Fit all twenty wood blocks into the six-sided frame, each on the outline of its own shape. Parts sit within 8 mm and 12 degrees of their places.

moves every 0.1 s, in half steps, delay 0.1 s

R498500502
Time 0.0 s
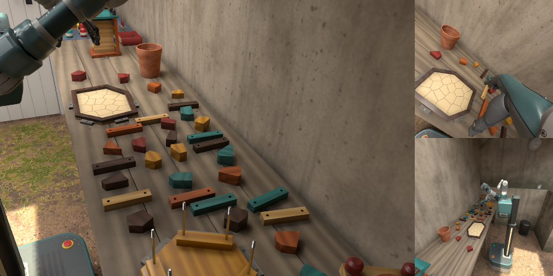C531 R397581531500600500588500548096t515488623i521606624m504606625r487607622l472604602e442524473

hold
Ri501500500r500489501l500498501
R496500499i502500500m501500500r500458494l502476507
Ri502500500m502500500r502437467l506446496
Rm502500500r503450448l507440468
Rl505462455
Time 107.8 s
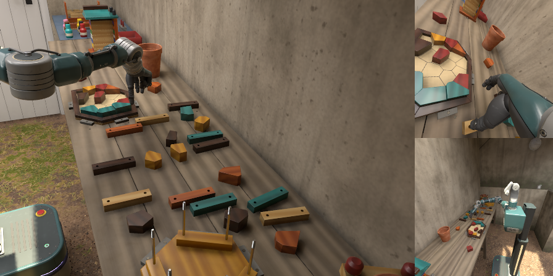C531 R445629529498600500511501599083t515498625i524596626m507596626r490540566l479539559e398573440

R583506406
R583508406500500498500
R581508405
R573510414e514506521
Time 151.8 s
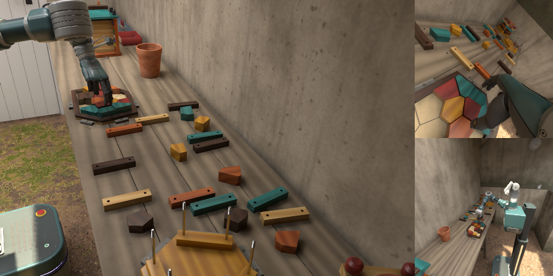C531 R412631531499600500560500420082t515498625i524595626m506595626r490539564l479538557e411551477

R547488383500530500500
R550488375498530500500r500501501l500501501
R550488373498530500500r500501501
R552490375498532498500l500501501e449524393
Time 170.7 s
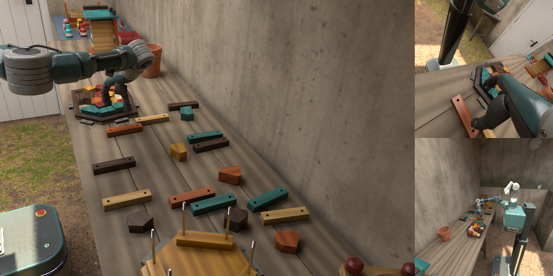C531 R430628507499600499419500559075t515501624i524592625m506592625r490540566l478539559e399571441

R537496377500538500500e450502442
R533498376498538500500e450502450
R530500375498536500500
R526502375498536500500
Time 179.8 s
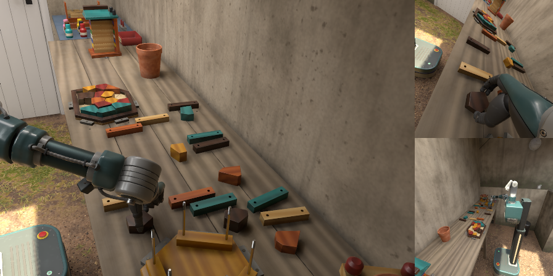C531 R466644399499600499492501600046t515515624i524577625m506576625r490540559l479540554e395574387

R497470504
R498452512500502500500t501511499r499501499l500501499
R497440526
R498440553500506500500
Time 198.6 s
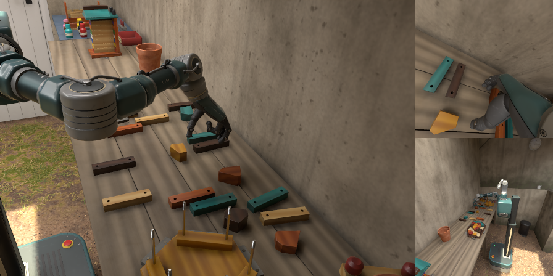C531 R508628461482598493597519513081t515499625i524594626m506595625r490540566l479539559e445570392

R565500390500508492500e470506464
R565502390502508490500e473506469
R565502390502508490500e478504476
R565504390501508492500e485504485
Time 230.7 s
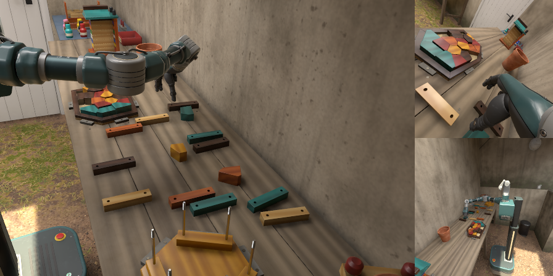C531 R474632545499600499444500583088t515495625i523598626m506598625r490540566l479539560e451576457

R568516476498526498500
R541522487500518498500
R517520495500510498500
R504514499
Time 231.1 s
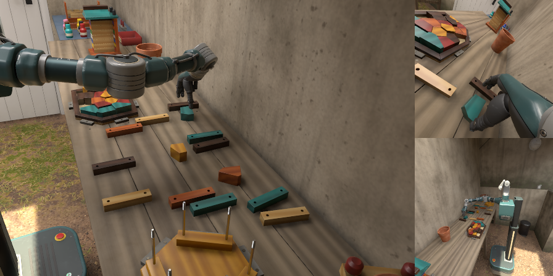C531 R487635540499600499458500591088t515495625i523598626m506598625r490540566l479539560e451578457

R496508499
R496502501
hold
hold
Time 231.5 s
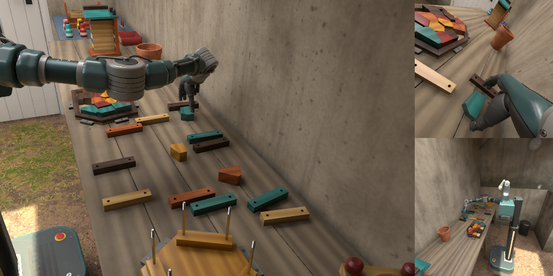C531 R488637540500600499460501591088t515495625i523598626m506598625r490540566l479539560e451579457

hold
hold
R496498501
hold
R496496501
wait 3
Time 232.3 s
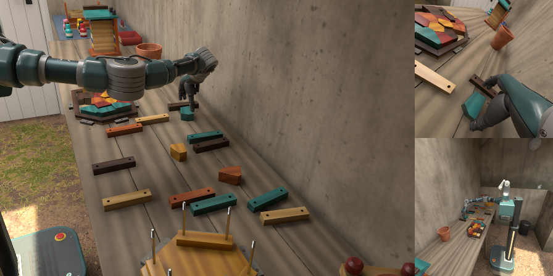C531 R487637540500600499460501591088t515495625i523598626m506598625r490540566l479539560e451579457

R496506499t500503500i500496500m500495500
R496514499
R496522501t500503499i500496499m500495500
R498526502500498500500t500503499i500496499m500495500
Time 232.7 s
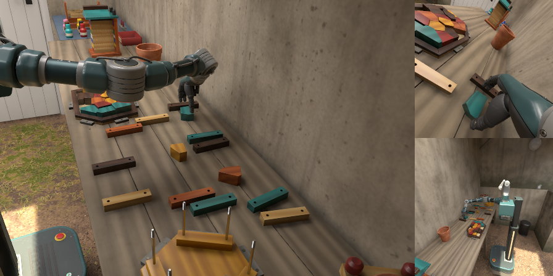C531 R487640540499600499460501591080t515498625i523594625m506593625r490540566l479539560e451581457

R498524502t500504500i500495500m500495500
R498518500t500506500i500493500m500495500
R496508501t500506500i500493500m500495500
Rt500505500i500494500m500495500
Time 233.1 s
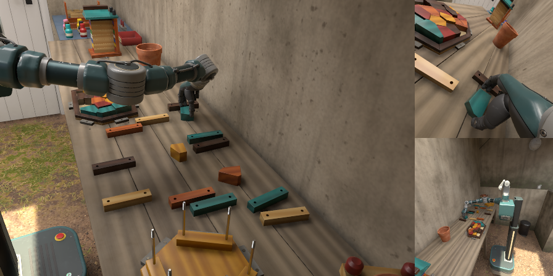C531 R487644540499600499459501591067t515504624i523586625m506587625r490540566l479539560e450583458

Rt500505500i500494500m500495500
Rt500501500i500499500m500495500
Rt500502500i500499500m500499500
Rt500507500i500497500m500499500r500500499l500500499
Rt500513500i500495500m500497499r500500497l500500497
Rm500496499l501500497
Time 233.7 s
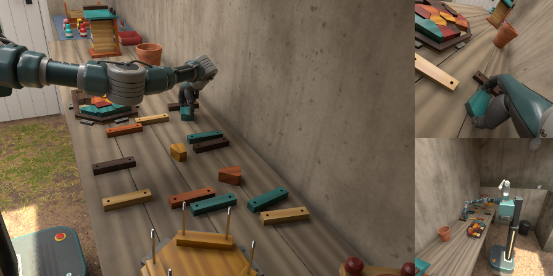C531 R487644540499600499459501591062t515506624i524583625m506584625r490540565l479539559e450583458

Ri500494500m500494499r500500497
Rt501511500r500500497l501501497
Ri499493500
Rr500500497l500500498
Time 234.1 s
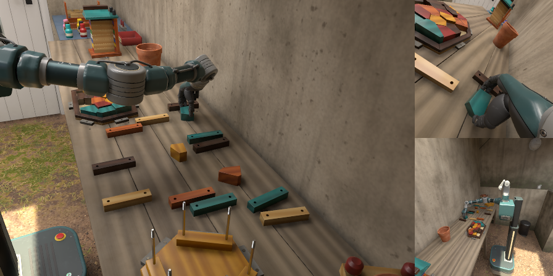C531 R487644540499600499459501591061t515507624i524583625m506584625r490540562l479539556e450583458

Rr500501497l500500498
R498498500
R498486500e501488504
R496470499i500494500r500501498l500501498
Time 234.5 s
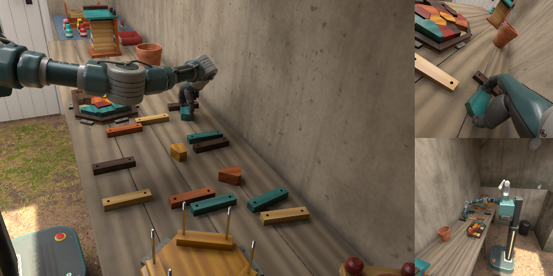C531 R487644540499600499459501591061t515507624i523583625m506583625r490541558l479540553e450582458

R490452500500494498500
R482444501500484500500
R469442502500468500500r499502499l500501499
R455452504500452500500
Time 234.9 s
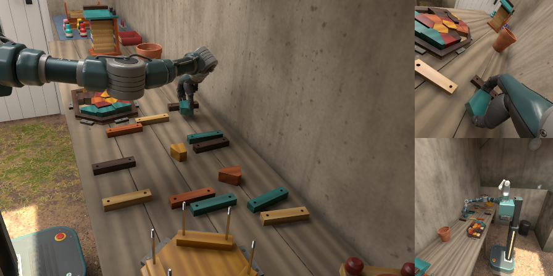C531 R485634540500600499452501588061t515507624i524583626m506583625r490541556l478541551e451577458

R442470503498442500500e498488534
R434484504498438500500e497492536
R428492503500436500500e498498534
R426494502500436502500e496498534
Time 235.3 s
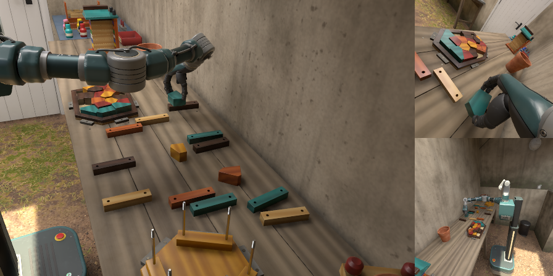C531 R473628541500600499420501560061t515507624i524583626m506583625r490543556l478542551e450575464

R428494503500436502500e495498538
R428496505498436500500e493498537
R430496505498436500500e491500537
R428496503500436500500e493500537
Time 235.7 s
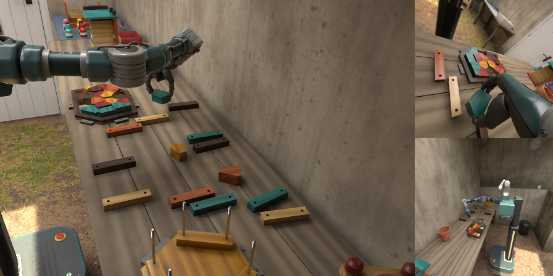C531 R459627541500600499401501516061t515507624i524583626m506583625r490543556l478542551e449575470

R428496503500436500500e493496539
R428498503498436500500e490498541
R430498503498438500500e490496541
R430498503500438500500e490484541
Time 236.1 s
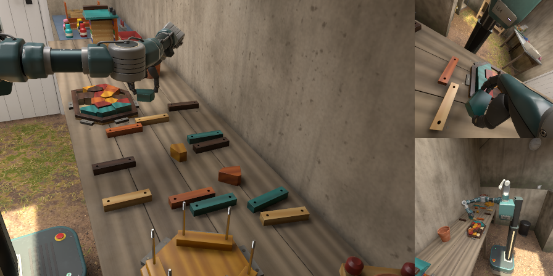C531 R444627542501600499405500469061t515507624i524583626m506583625r490543556l478542551e448574477

R428498503500436500500e488476541
R428498503498436500500t502512500
R428502503498436500500
R430502505500436502500
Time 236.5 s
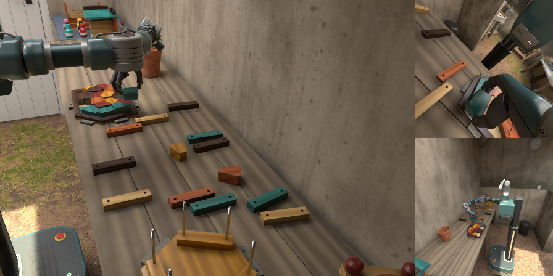C531 R430626543501600499429500430061t516507625i524583626m506583625r490543556l478542551e445570486

R430500503500436500500
R428502503498438500500
R428502503498438500500
R428504503498436500500
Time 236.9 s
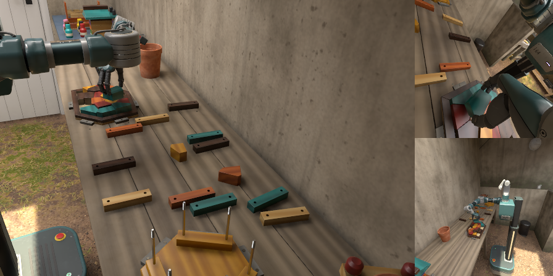C531 R416627543501600499468500405061t516507625i524583626m506583625r490543556l478542551e441571494

R428504503498436500500e466436549
R430504503498438500500e466456549
R433502502500438500500e470498543
R435506502500438502500e470514541
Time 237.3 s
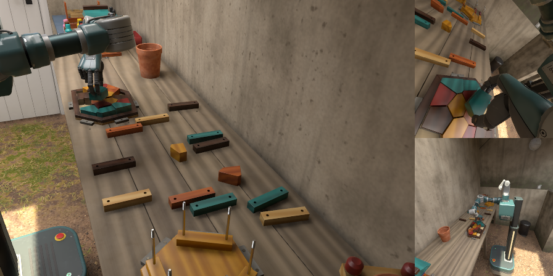C531 R403627544502600499509499400061t516507625i524583626m506583625r490543556l478542551e436564502

R445506502500444500500e468498539
R455508500500452500500e476500528
R471508501500468500500t500511500m500495500e487500516
R486508499500484500500
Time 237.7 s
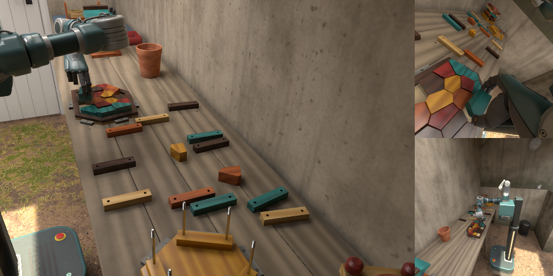C531 R391629545501600499552499414061t516507625i524583626m506583625r490543556l478542551e429566511

R496504499500494500500
hold
R498500500
hold
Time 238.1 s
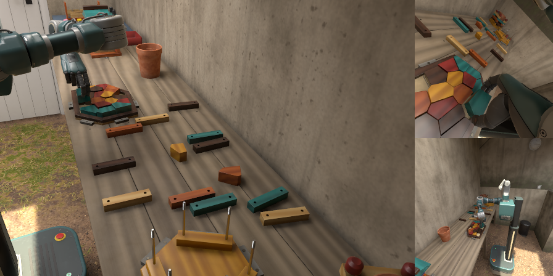C531 R390630545501600499555499417061t516507625i524583626m506583626r490543556l478542551e429566511

hold
hold
R500500498
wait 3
R498500498
R496502497500498500500
R496506497t499512499
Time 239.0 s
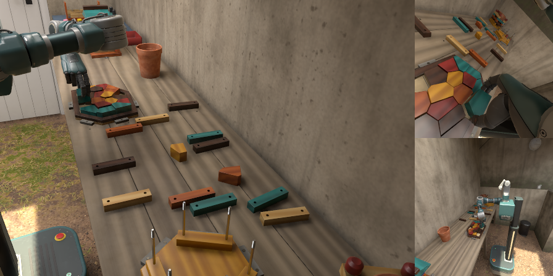C531 R390630544501600499555499417061t516507625i524583626m506583626r490543556l478542551e429566511

R496508497
R498510498
R498510500
R498508500
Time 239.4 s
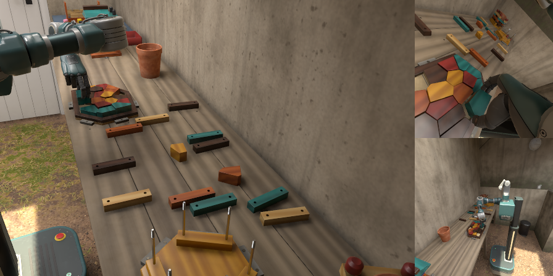C531 R390632544501600499556499417061t515507624i524583626m506584626r490543556l478542551e429567511

R498508500
R498508500
R498510500t501511500e502516498
R498508500e502522498
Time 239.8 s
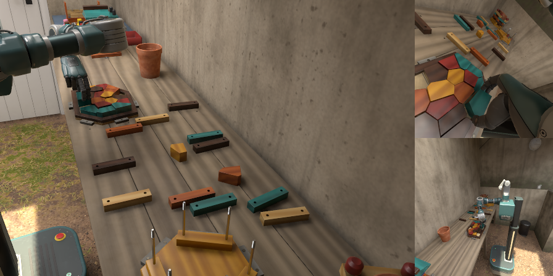C531 R390634544501600499556499417061t515507624i524583626m506584626r490543556l478542551e429568511

R500508500
R502506500
R500508500
R500508500
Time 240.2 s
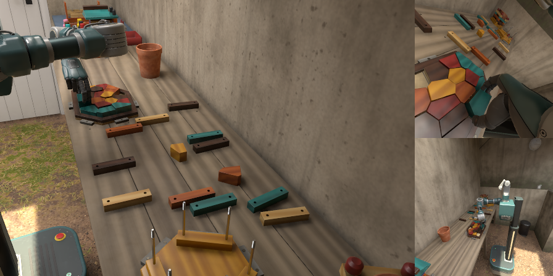C531 R390636544501600499556499417061t515507624i524583626m506583626r490543556l478542551e429571511

R498508500
R498508500
R498508500t502512500i499494499
R498508500
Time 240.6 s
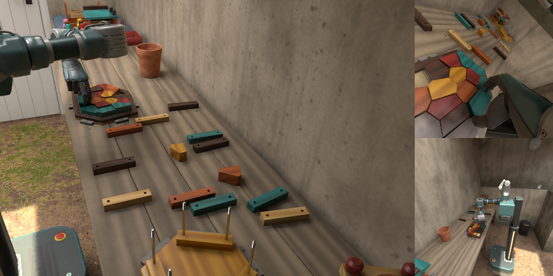C531 R390638544501600499556499417061t515507624i524583626m506583626r490543556l478542551e429573511

R498508498e503514496
R498508498e503516496
hold
R498502500
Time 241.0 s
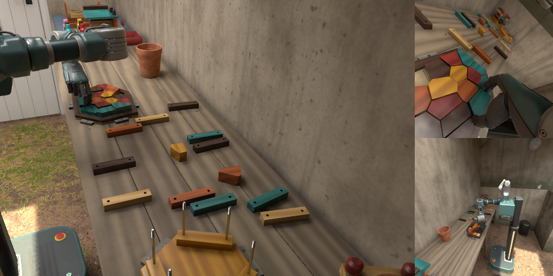C531 R390640544501600499556499417061t516507625i523583625m506583626r490543556l478542551e429575511

hold
hold
Rt500509500i500495500m500496499
Rt500503500i500498500m500499500
Rt500499500i500501500m500501500
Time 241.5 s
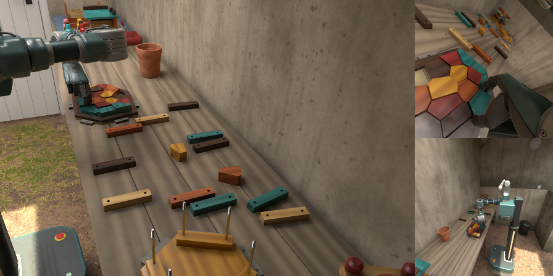C531 R390640544501600499556499417062t516506625i524583625m506583625r490543556l478542551e429575511

Rt500499500i500501500m500501500
Rt500499500i500502500m500502500
Rt500498500i500503500m500503500
Ri500504500m500504500
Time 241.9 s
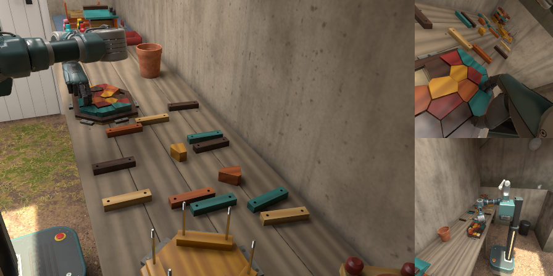C531 R390640544501600499556499417065t516505625i524585625m506585625r490543556l478542551e429575511

Rt500499500m500504500
Ri500501500m500504500
hold
Rm500502501
hold
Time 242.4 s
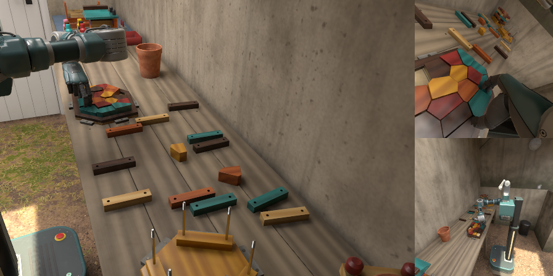C531 R390640544501600499556499417070t516504625i524587625m506589626r490543556l478542551e429575511

Rm500500501
R498498500t500499500i500501500m500501500
R498488500
R498476498500502500500i500502500m500502500r500500501l500500501e502478498
R503466494500508500500i500502500r500498504l500499504
R512462490500516500500i500502500r500499503l501497504
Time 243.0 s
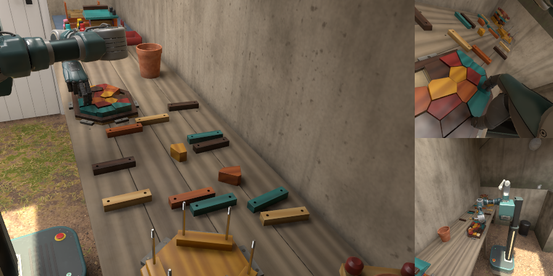C531 R390636544501600499555499417072t516503625i524589625m506591626r490543556l478541551e430571510

R526472479500532500500m500500499r500498506l500499504
R543484467500546500500t499500500l500500503
R559490458500556500500r500500504l500500503
R566492453500562500500r500500502
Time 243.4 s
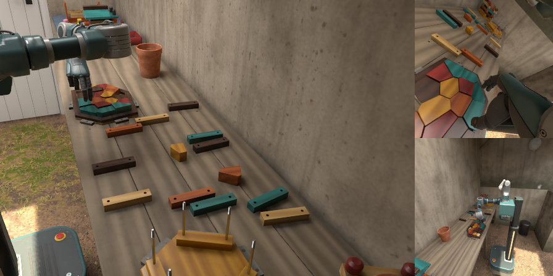C531 R397631539500600499532499405073t515503624i524590625m506591625r490540563l478540556e437571501

R568494450500564500500r500500502l501500502
R571494448500564500500r500500502
R571492448500564500500r500500502
R570492450500564498500l500499501
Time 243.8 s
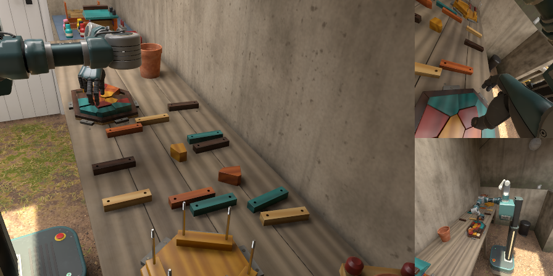C531 R412630528500600499485499401073t515503624i524590625m506591625r490541565l479540559e447572481

R570494450500564498500
R568494450500564500500
R568494450500564500500
R570494450500562500500
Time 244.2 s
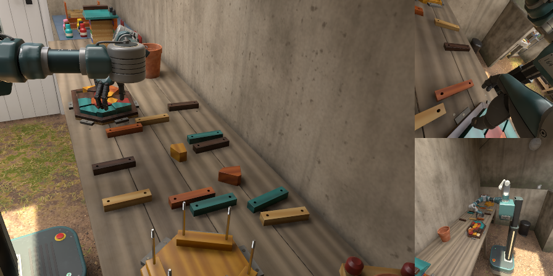C531 R427629517500600499442499419073t515503624i524590625m506591625r490540566l478539560e451573460

R570496450500562500500
R570496450500564498500
R568496450500564498500
R568496450500562500500
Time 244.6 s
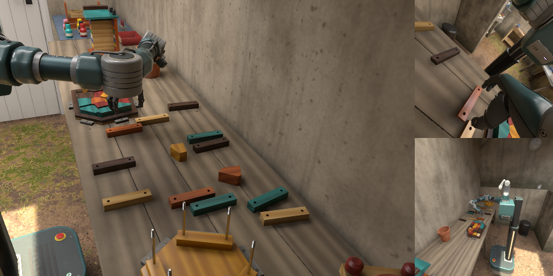C531 R443628506500600499411500454073t515503624i524590625m506591625r490540566l478539560e450573442

R568498452500562500500
R570498452500564500500
R570498450500564498500
R569498448500564498500
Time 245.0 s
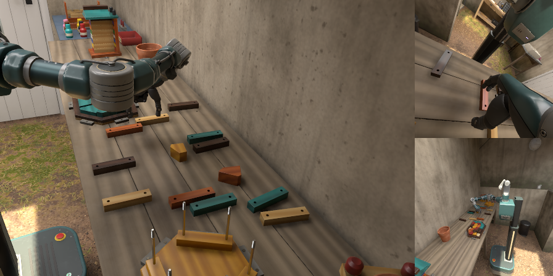C531 R458628496499600499400499499073t515503624i524590625m506591625r490540566l478539560e447574428

R568500450500562498500
R568500450500562500500
R568500450500564500500
R568502450500564498500
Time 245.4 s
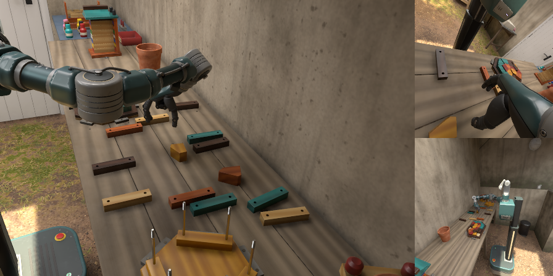C531 R473628485499600499410500545073t515503624i524590625m506591625r490540566l478539560e443575418

R568504450500564498500
R570502450500562498500
R568502450500562500500
R568504450500564500500
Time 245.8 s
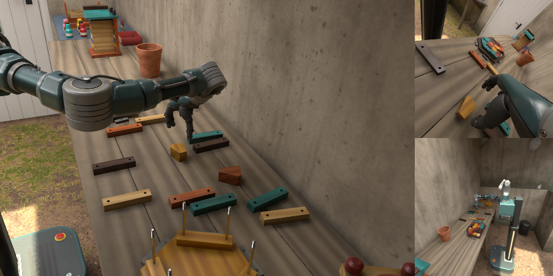C531 R486629475499600499436500577073t515503624i524590625m506591625r490540566l478539560e440576413

R568504450498564498500
R568504450498564498500e495470485
R568504450500562498500
R571500448500564498500
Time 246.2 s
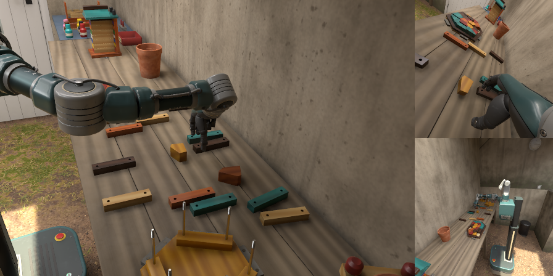C531 R503630463499600499483501599073t515503624i524590625m506591625r490540566l478539560e438572408

R566506449500564500500
R566506451500562498500
R561506457498560498500
R552508463498556498500
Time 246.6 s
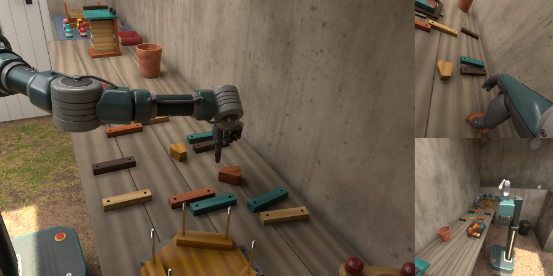C531 R518632452499600499529501596073t515503624i524590625m506591625r490540566l478539560e437573407

R535514474498544500500
R521520484500530500500e507484507
R509520496500514498500e507482507
R500512500
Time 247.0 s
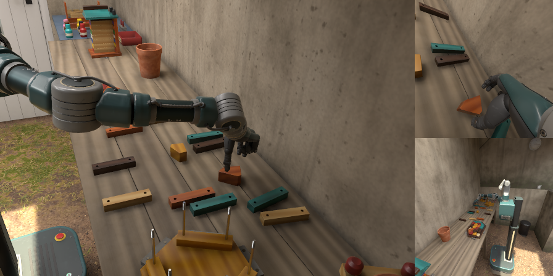C531 R526636446498600499556502583073t515503624i524590625m506591625r490540566l478539560e437571408

R493508503
hold
hold
hold
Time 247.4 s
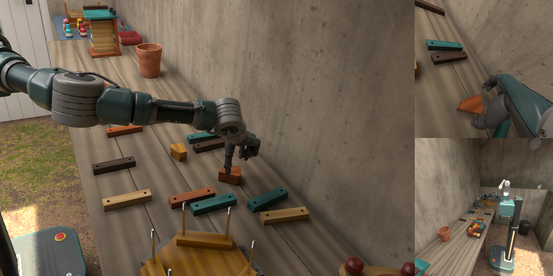C531 R526637447499600499556501583073t515503624i524590625m506591625r490540566l478539560e437571408

hold
hold
R495496503
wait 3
R496504501t500504500i500494500m500495500
R496510501
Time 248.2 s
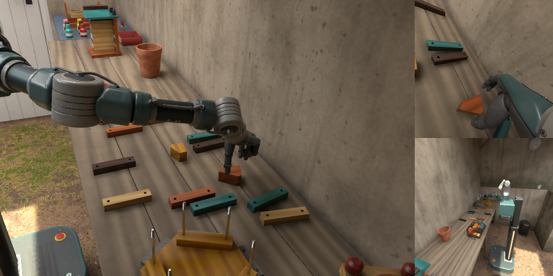C531 R526637447499600499556501583073t515503624i524590625m506591625r490540566l478539560e437571408

R493518503t500504500i500494500m500495500
R493520503t500504500i500494500m500495500
R495518503t500504500i500495500m500495500
R498512502t500504500i500495500m500495500
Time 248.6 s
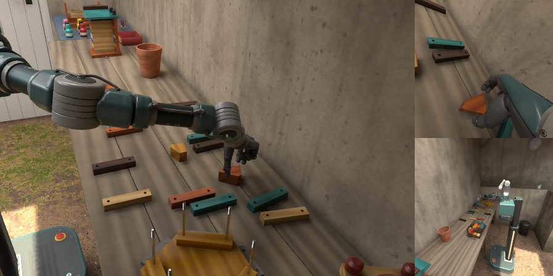C531 R525641447499600499556501583060t515508625i524582625m506584625r490540566l478539560e438573408

R498506502t500504500i500495500m500495500
Rt500504500i500495500m500495500
Rt500504500i500495500m500495500
Rt500504500i500495500m500495500
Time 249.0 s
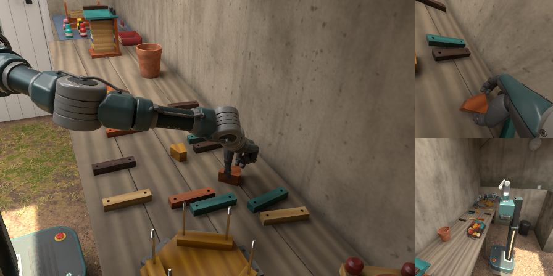C531 R526643447499600499556501583049t515513624i524575625m506577625r490540566l478539560e438574408

Rt500504500i500495500m500495500
Rt500502500i500499500m500499500
Rt501507499i500499499m500499499r500500498l501501499
Rt501512499i499497499m500498499r500500497l501501497
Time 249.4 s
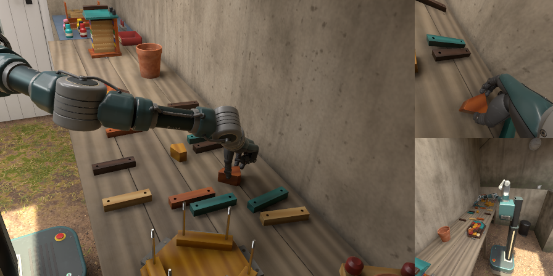C531 R526643447499600499556501583045t515514625i524573625m506575625r490540566l478539559e438574408

Rt501510499m500497499
Rt500510499i499493499m500494499r500500497l501500497
Rr500500497
Rl500500498
Rr500500497l500500498
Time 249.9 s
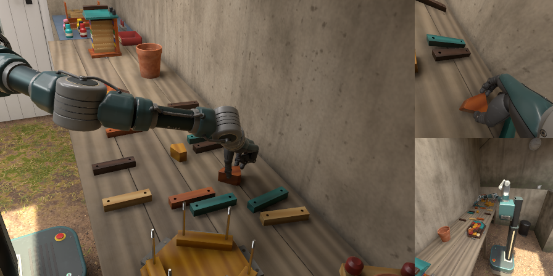C531 R526643447499600499556501583043t515516624i524573625m506574625r490540562l479540555e438574408

R496494501
R496484501m500496499r500501497l500501498
R493470503
R488452508500504500500
